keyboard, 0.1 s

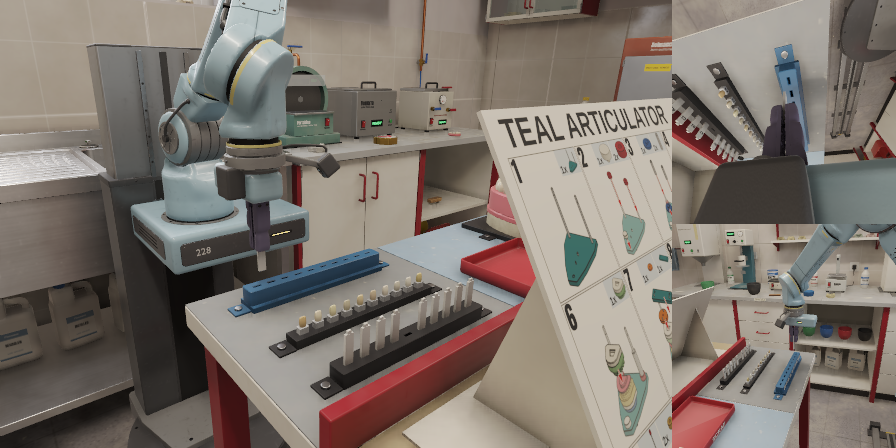R -92 190 511, 1 100 -1, -61 1 79, 2. Base. Camera 283, 0 32 95, 100 -1 0

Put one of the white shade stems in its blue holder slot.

> a1 f6 w1 x2
